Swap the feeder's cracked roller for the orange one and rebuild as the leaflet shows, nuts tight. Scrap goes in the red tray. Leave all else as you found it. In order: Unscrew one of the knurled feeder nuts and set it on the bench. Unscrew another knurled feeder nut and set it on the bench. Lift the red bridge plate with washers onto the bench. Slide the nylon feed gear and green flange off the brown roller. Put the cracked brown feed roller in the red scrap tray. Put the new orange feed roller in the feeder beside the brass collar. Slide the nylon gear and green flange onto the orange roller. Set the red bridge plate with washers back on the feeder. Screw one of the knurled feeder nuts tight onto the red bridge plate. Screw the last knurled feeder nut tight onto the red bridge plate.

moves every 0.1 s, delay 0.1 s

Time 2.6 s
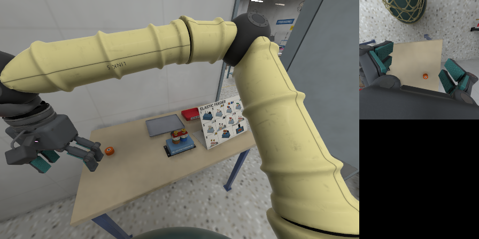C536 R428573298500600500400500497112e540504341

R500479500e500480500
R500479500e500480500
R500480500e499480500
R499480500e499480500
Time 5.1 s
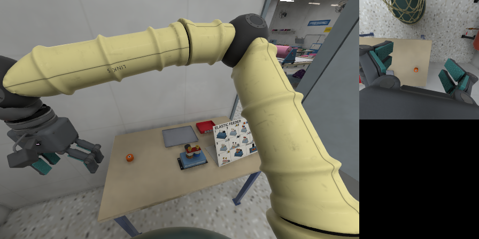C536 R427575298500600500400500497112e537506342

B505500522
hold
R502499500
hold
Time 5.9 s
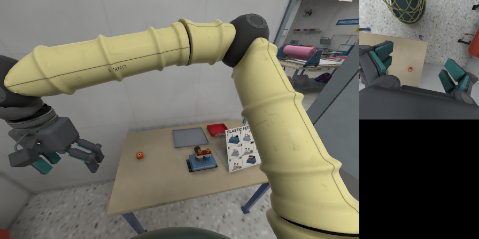C536 R428574298500600500400500497112e540506341

R506504504500504500500
R513508510500510500500
R522513517500518500500
R530517522500527500500
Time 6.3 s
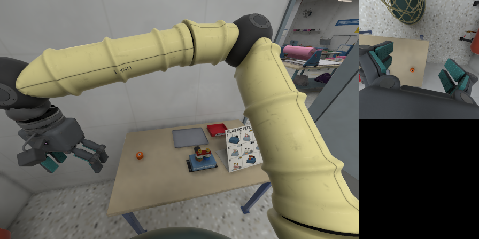C536 R431577301500600500400500508112e546506342

R537521526500537500500
R540523528500545500500
R541524529500551500500
R541525530500554500500e538481482
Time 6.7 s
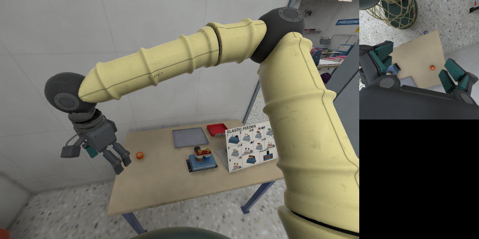C536 R448587313500600499423500563112e564501338

R541524530500555500500e534481480
R541523530501554499500
R541524530501554499500
R540524530500555500500
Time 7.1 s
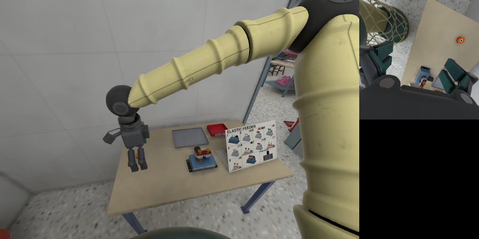C536 R466598327500600500496500600112e578494330

R540524529500555500500
R541524530501555499500e513484479
R541524530501554499500e508483480
R540524529501554499500e504485483
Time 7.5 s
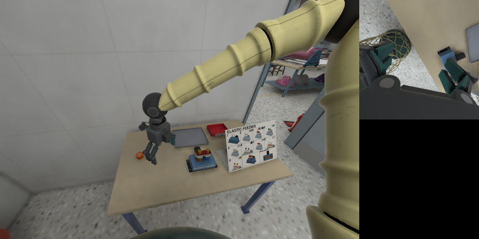C536 R484609340499600499573501569112e586488322

R540524530501555499500e499486485
R541525530501555499500e494487487
R540524530501554499500e490488490
R540524530501554499500e486490493
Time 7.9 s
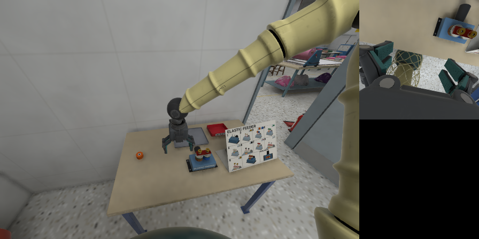C536 R502620354499600500600501491112e585483317

R540524530500555499500e482492496
R540524530500554499500
R540525530501552499500
R539524530501548499500
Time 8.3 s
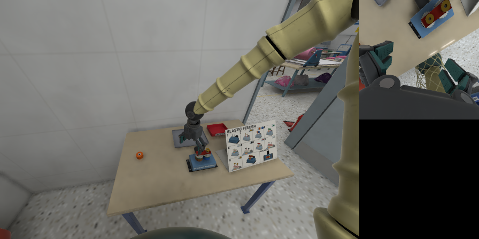C536 R521631367499600499560500420112e579482317

R535522527501540499500
R530519523501531499500e500511513
R522514517501521499500e506511511
R514509511500512499500
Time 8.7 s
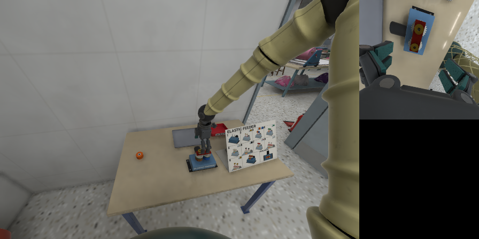C536 R536641378499600500507500400112e580486322

R506504505500505499500
R500501501
hold
hold
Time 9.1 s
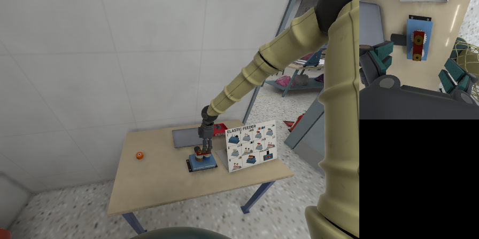C536 R539642380500600500499500400112e579487323

R496507500500499500460
R491515499501498500460
R487521499501497500460
R486523500500497500460
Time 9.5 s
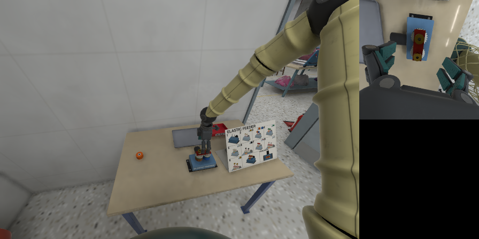C536 R536647380500600501501501400080e574490327

R491522500500499500468
R497518500
R500509499
R500502499
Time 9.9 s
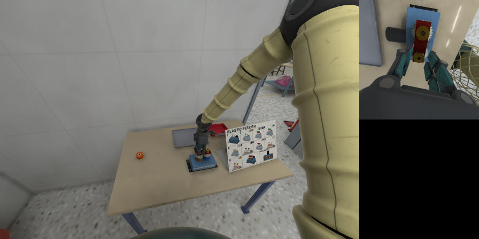C536 R533656380500600500503500400038e570494332

hold
hold
R500500500500500500474
hold
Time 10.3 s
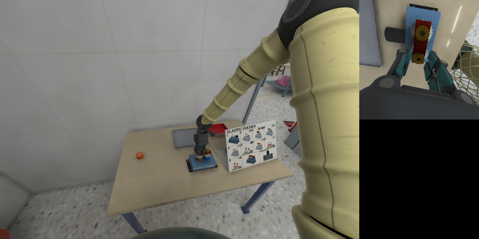C536 R533656380500600501503501400038e570494332

hold
hold
hold
hold
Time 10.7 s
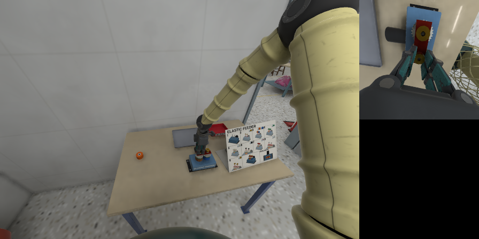C536 R533656380500600501503501400022e570494332

R499499500500478500500
R499499500499455500500
R499499500499447500500
R499499500500446501500e540517503
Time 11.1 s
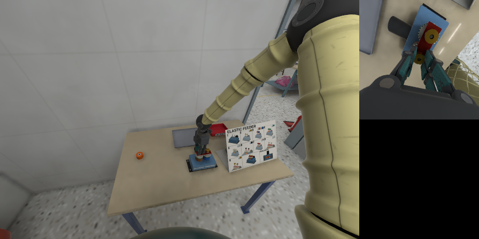C536 R533656380501600500553500415021e581499333

R499499500500447501500
R499499500500447501500
R499499500499447501500
R499499500499448501500
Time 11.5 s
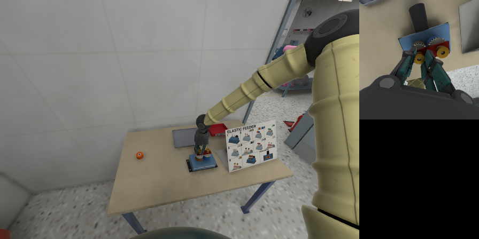C536 R533656380501600501598499481021e597507334

R499499500500448501500e528520501
R499499500500447500500
R499499500499448500500
R499499500499448501500
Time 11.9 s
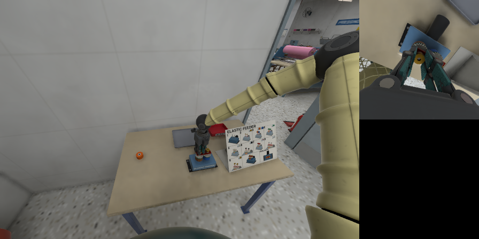C536 R533656380501600500582499557021e608516335

R499499500500447501500
R499499500500447500500
R499499500500448500500
R499499500499448501500
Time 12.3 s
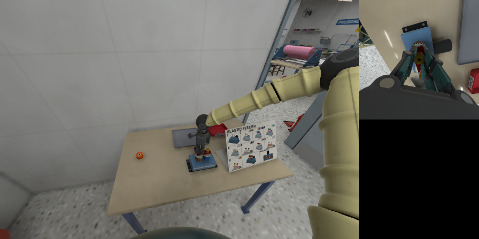C536 R533656380500600501516499599021e616523335

R499499500499448500500
R499499500500449500500
R499499500500450500500
R499499500500450500500
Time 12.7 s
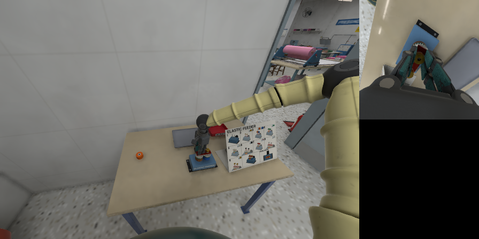C536 R533656380500600501442500581021e621529335

R499499500500450500500
R499499500500450500500
R499499500499450500500
R499499500500450499500
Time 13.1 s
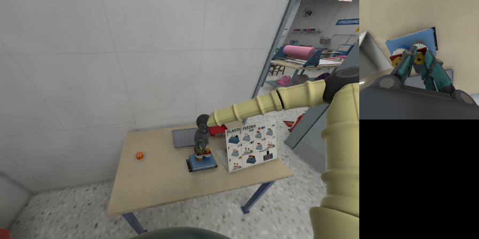C536 R533655380500600500402500518021e625534335

R499499500500450499500
R499499500500450500500
R499499500500462500500
R499499500500482500500
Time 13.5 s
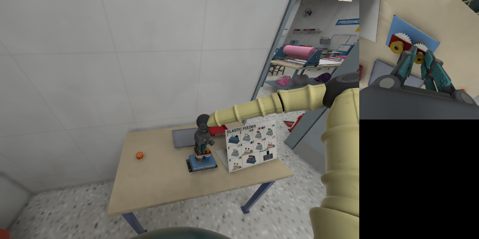C536 R533655380500600500413500451021e627537335

hold
hold
R499499500500501500512
hold
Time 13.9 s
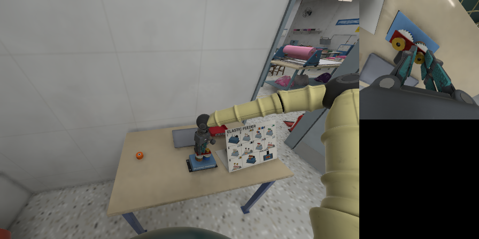C536 R533655380500600500415500447023e627538335

hold
R499500500500500500500
R499500500500503500500
R500500500500521500500
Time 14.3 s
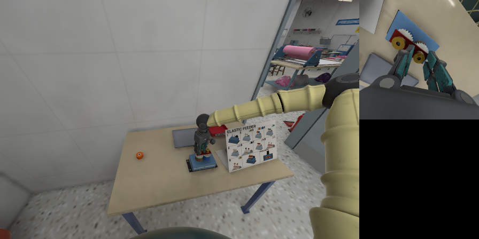C536 R533655380500600500414500449034e627537335

R500500500500540500500
R500500500500549500500
R499500500500550500500
R499499500500550500500
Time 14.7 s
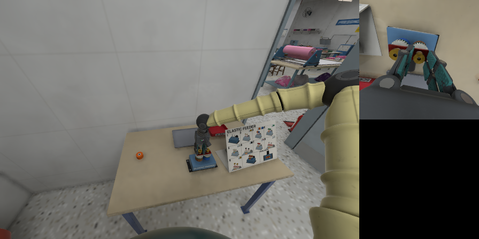C536 R533655380500600500401500514034e624534335

R500500499500550500500
R500500499500550500500
R500499500500550500500
R500499500500550500500
